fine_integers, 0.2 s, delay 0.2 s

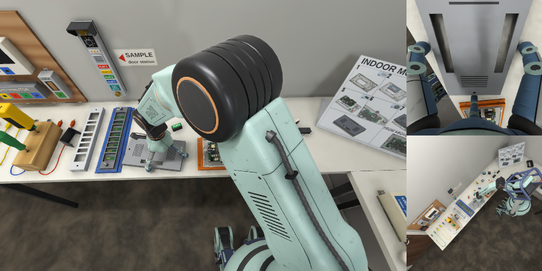R 365 362 20, 0 1 -100, 79 -61 0, 142, tips 0 -89 142, 77 45 143, -77 44 143. Base. Camera 42 209 682, 52 -1 -85, -1 -100 0
36464,36222,1965,-28129,-13823,-143,14210,0,-8855,14244,7678,4494,14267,-7713,4448,14284,0,0,0

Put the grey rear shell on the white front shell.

36490,36219,1763,-28127,-13820,-169,14210,0,-8055,14644,6928,3994,14667,-6913,3948,14684,-1,17,0
